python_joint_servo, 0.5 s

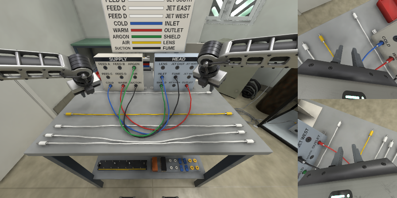R joints 115 41 -117 99 -107 88 -71, 531 -286 138, 35 -45 -82, -79 -62 0, 28. L joints 113 47 -120 103 -112 81 -75, 528 311 104, 39 41 -82, 73 -69 1, 28. Torso joints 342. Base. Head 0 40. Camera 125 0 405, 76 0 -64, 0 -100 0
right.servo_j([2.000, 0.713, -2.039, 1.730, -1.862, 1.529, -1.247])
right.gripper.move(0.028)
left.servo_j([1.968, 0.818, -2.096, 1.797, -1.962, 1.406, -1.312])
left.gripper.move(0.028)
torso.move(0.342)
base.move(0.000, 0.000, 0.000)
head.move(0.001, 0.701)

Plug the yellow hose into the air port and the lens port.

right.servo_j([1.985, 0.835, -2.118, 1.734, -1.867, 1.602, -1.046])
left.servo_j([1.959, 0.879, -2.119, 1.794, -1.930, 1.554, -1.077])
